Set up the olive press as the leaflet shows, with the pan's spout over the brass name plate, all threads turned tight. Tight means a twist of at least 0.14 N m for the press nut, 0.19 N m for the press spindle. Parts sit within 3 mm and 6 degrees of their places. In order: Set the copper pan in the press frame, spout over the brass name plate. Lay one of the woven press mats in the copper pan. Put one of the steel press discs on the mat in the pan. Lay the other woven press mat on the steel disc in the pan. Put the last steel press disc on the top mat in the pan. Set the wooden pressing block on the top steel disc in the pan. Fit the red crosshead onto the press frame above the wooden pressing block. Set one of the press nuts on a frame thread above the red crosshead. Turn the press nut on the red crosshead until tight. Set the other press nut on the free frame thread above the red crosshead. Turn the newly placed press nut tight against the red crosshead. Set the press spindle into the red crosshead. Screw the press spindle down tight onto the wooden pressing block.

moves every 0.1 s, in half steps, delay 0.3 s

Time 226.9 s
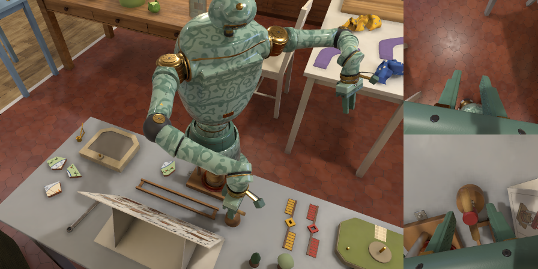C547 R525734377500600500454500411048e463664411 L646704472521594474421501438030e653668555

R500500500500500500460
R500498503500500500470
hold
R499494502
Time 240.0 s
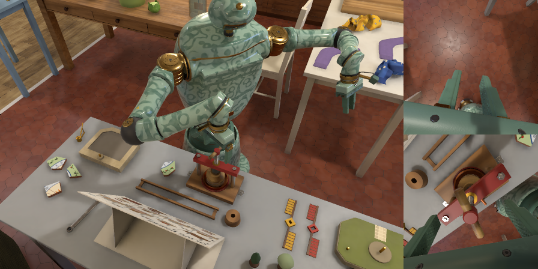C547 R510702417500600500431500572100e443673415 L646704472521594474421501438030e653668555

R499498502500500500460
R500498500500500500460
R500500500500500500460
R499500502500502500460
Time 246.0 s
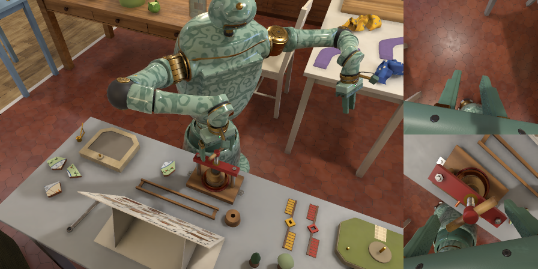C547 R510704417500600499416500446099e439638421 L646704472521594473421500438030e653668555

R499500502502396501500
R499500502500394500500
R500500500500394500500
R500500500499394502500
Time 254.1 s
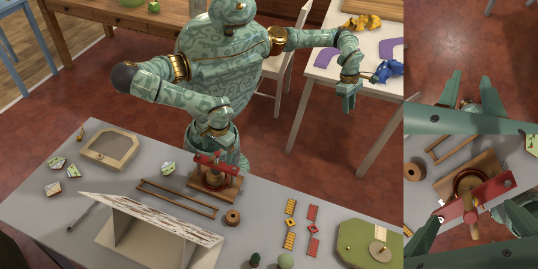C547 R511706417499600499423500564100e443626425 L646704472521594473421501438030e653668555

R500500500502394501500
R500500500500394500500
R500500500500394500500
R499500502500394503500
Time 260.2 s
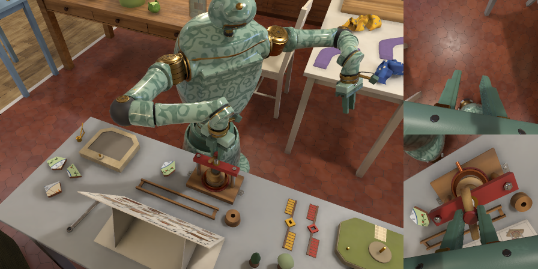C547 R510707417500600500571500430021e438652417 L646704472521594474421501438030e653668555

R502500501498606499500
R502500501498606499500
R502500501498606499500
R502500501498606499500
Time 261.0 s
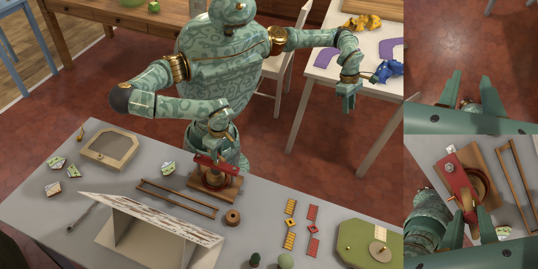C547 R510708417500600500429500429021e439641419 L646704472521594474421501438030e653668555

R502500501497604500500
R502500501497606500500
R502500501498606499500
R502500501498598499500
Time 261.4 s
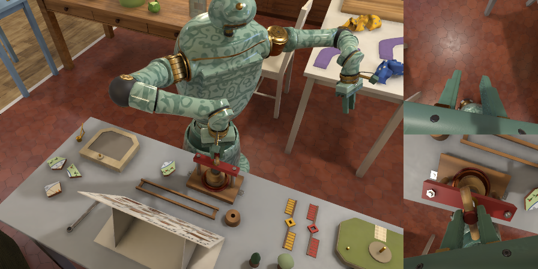C547 R510708417500600500400500510021e441634422 L646704472521594474421501438030e653668555

R502498501498562499500
R502498501498524499500
hold
hold
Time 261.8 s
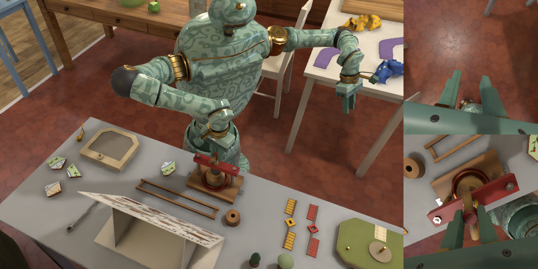C547 R510708417500600500425499566021e443629423 L646704472521594474421501438030e653668555

R502498501498498499540
R502498501498498499540
R502498501497498500540
R500500500500500500540
R500500500500500500500
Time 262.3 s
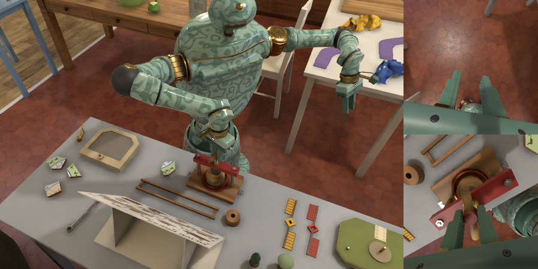C547 R511708417500600500429500570045e443628424 L646704472521594474421501438030e653668555

hold
R499498502500492500500
R499498502500456500500
R499500502500416500500
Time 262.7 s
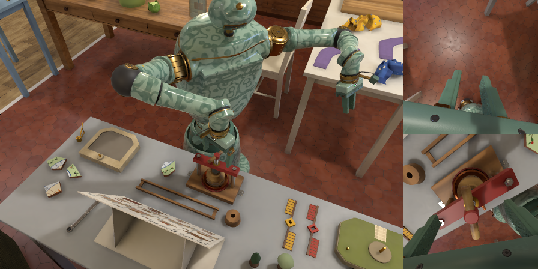C547 R511708417500600500429500570100e444628424 L646704472521594474421501438030e653668555

R499500502502398501500
R500500500502394501500
R500500500500394500500
R499500502500394500500
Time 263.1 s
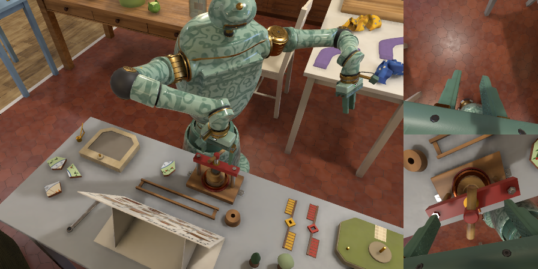C547 R511708417500600499410500544100e442631423 L646704472521594473421500438030e653668555

R497500500499396502500
R499500502500396503500
R500500500502394501500
R500500500502394501500
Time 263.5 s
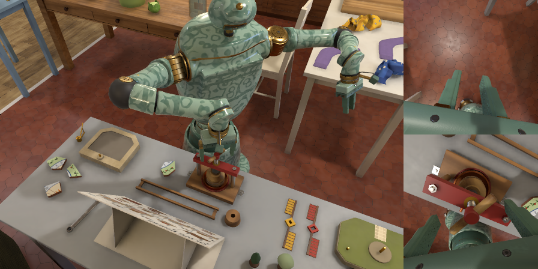C547 R511708417500600500409500458100e440639420 L646704472521594473421500438030e653668555

R499500502500396500500
R499498502500396500500
R499498502500394500500
R500500500500394503500
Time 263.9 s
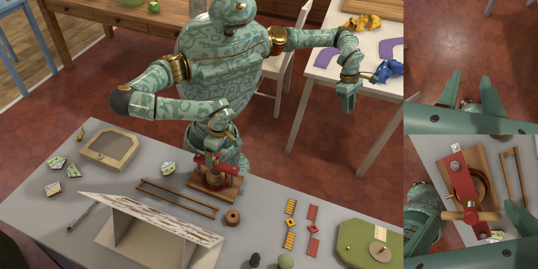C547 R511708417500600500456500410100e439644419 L646704472521594474421500438030e653668555

R500500500500394503500
R502500501500394500500
R499500502500396500500
R499500502500396500500
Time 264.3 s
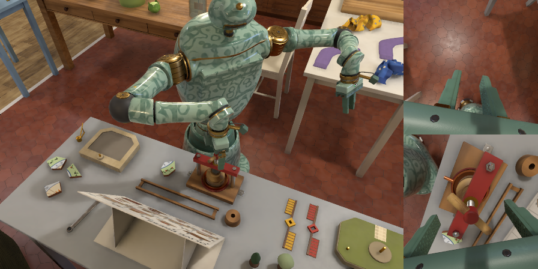C547 R510708417499600499542500409100e439651417 L646704472521594474421501438030e653668555

R499500502502394501500
R499500502502394501500
R500498500500394500500e501518498
R500498500500396500500
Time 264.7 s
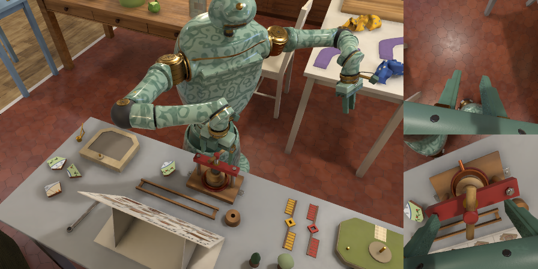C547 R510708417500600499590500456100e438655417 L646704472521594473421501438030e653668555

R499498502500396500500
R499500502500394500500
R500500500500394500500
R500500500500394500500
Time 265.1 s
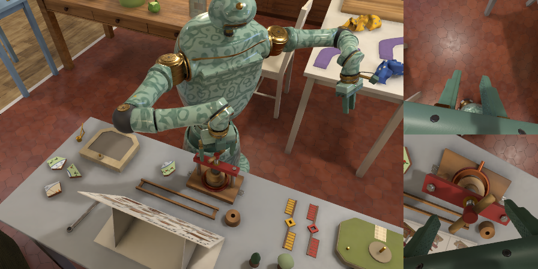C547 R510708417500600499595500532100e439660416 L646704472521594473421501438030e653668555

R499500502502396501500
R499500502502396501500
R500498500500394500500
R500498500500394500500
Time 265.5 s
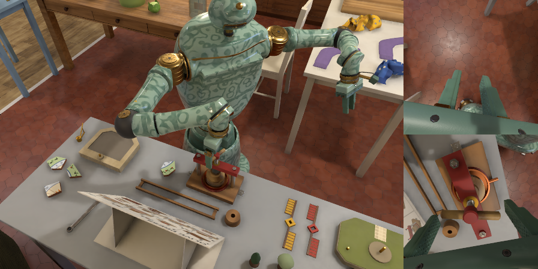C547 R510708417500600499535501594100e440667416 L646704472521594474421501438030e653668555

R499500502500396500500
R500500503500402500500
R500500500500438500500
R500500500500478500500
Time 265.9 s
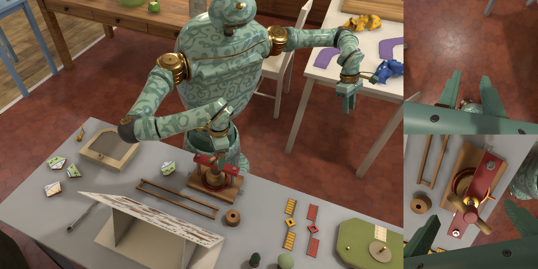C547 R510708417500600499458500591100e441673416 L646704472521594473421501438030e653668555

hold
hold
R499498502500500500460
R499498502500500500460
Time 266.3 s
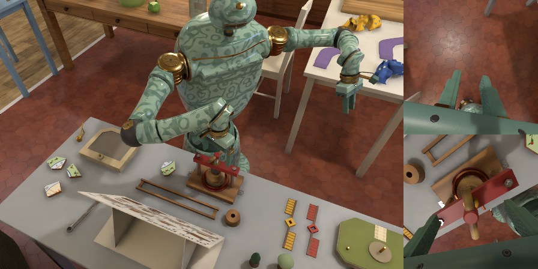C547 R510708417500600499428501569100e442675416 L646704472521594474421501438030e653668555

R499498502500500500460
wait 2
R500500500500502500460
R500500500500502500460
R500500500500500500462
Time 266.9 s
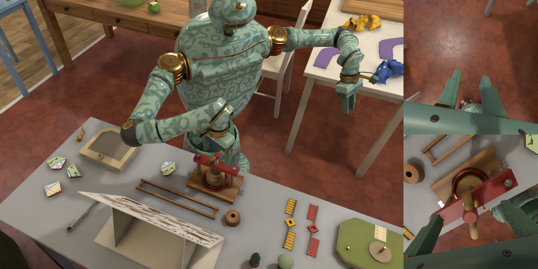C547 R510708417500600499428500569076e442675416 L646704472521594474421501438030e653668555

hold
hold
R499498502500506500500
R499500502500544500493
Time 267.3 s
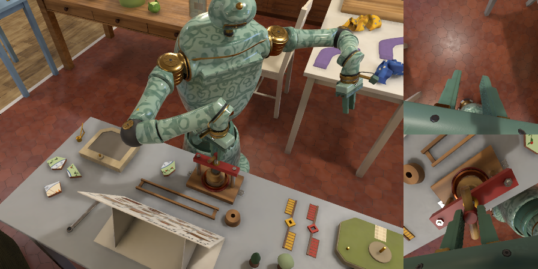C547 R510708417500600500428500570021e442675416 L646704472521594473421501438030e653668555

R499500502500584500504
R499500502500604500500
R499500502499606502500
R499500502499606502500
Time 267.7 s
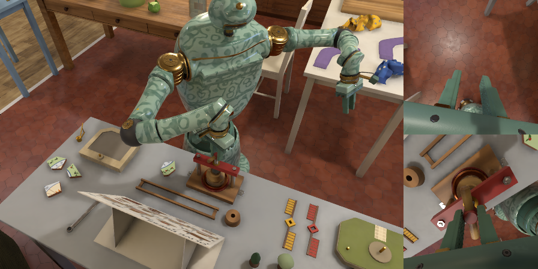C547 R510708417500600500445500584021e441673416 L646704472521594474421501438030e653668555

R499500502500606500500
R499500502500608500500
R499500502499608502500
R499500502499606502500
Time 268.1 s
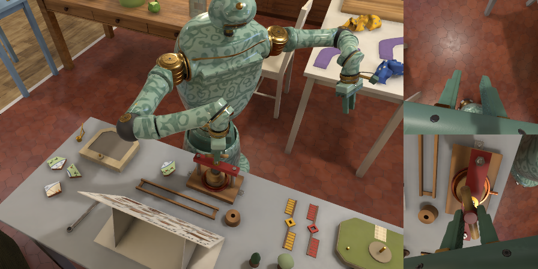C547 R510708417500600500520500598021e439666416 L646704472521594474421501438030e653668555

R500500503498606499500
R500500503497606500500
R500500503499606502500
R500500503500606500500
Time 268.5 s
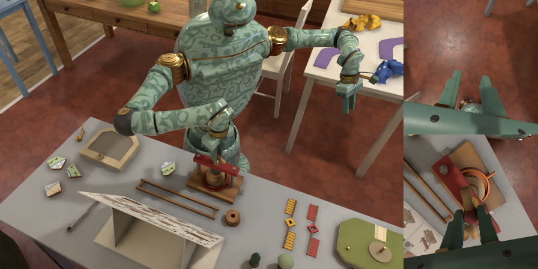C547 R510708417500600500584500554021e438660416 L646704472521594474421501438030e653668555

R500500503500606500500
R500500503500606500500
R500500503498606499500
R500500503498606499500
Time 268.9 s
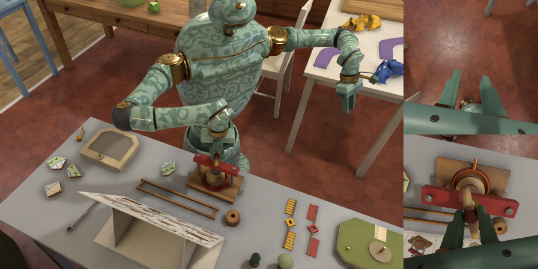C547 R510709417500600500599500488021e438656417 L646704472521594474421501438030e653668555

R500500503498606499500
R500500503498606499500
R500502503498608499500
R502502501498608499500
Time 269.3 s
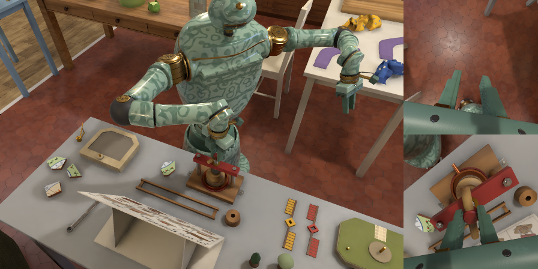C547 R510709417500600500553500415021e438650418 L646704472521594474421501438030e653668555

R502502501498606499500
R502502501498606499500
R502502501498606499500
R502502501498606499500
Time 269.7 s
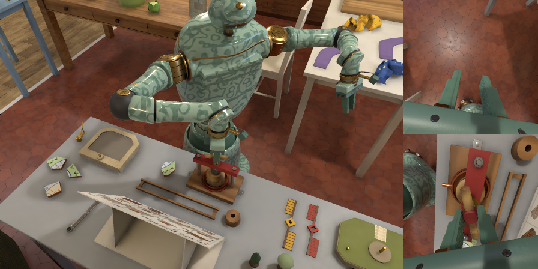C547 R510709417500600500486500401021e439646418 L646704472521594473421501438030e653668555

R500502500498606499500
R500502500498606499500
R500502500497606500500
R500502500497608500500
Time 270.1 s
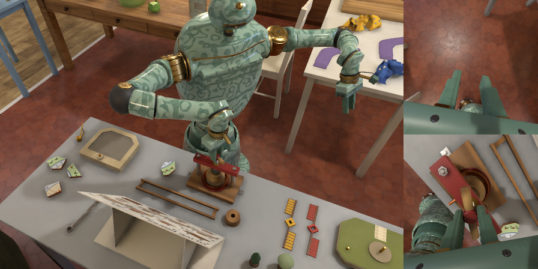C547 R510710417500600500415500448021e440639420 L646704472521594474421501438030e653668555

R500502500498608499500
R500502500498606499500
R500502500497598500500
R500500500497562500500
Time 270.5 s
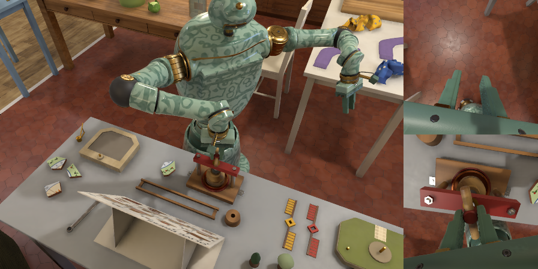C547 R510710417500600500401500515021e441635421 L646704472521594473421501438030e653668555

R500500500498524499500
hold
hold
R500500500498500499540
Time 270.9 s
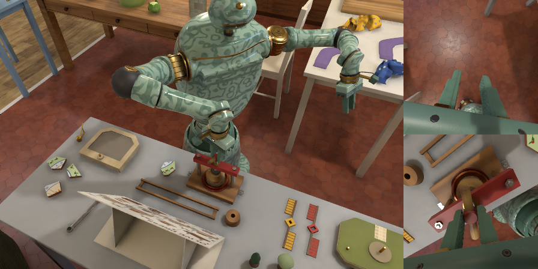C547 R511710417499600500431500572021e444629423 L646704472521594473421501438030e653668555

R500500500498500499540
R499500502500498500540
R499498502500498500539
R500498500
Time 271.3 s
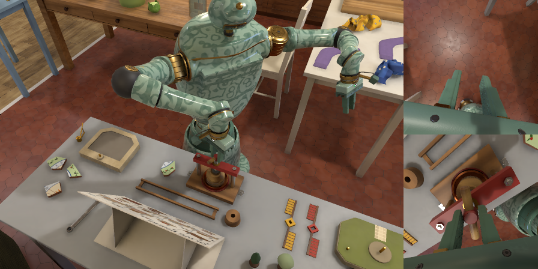C547 R511710417500600500433500574054e444629423 L646704472521594473421501438030e653668555

hold
R500500500500494500500
R499500502500458500500
R499498502500418500500
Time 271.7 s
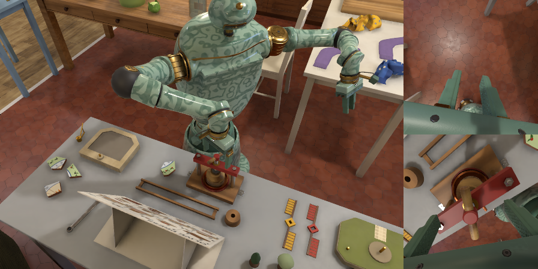C547 R510710417500600500432500573100e443629423 L646704472521594473421501438030e653668555

R499500502500398503500
R500500500500394503500
R500500500502394501500
R499498502500394500500
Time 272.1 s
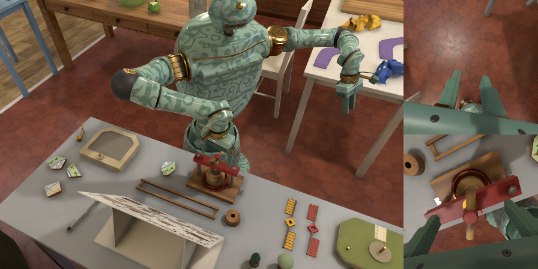C547 R510710417500600499409500541100e442633421 L646704472521594473421501438030e653668555

R499498502500394500500
R500500500502394501500
R500500500502394501500
R500500500500394500500
